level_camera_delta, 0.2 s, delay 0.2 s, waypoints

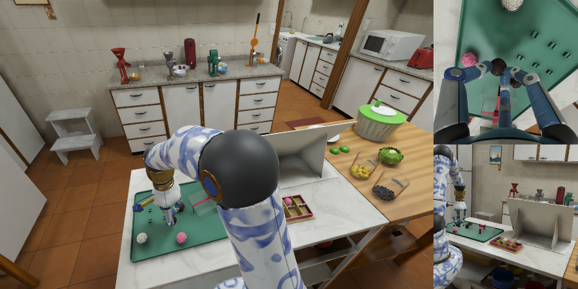R -155 591 387, -1 100 1, -21 -1 98, 14, tips 0 -35 146, 6 1 147, -5 1 147. Base. Camera 651, 0 61 79, 100 0 0

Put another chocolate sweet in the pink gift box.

R565471503498500499507t500514496i479490485m520490485 B500500500
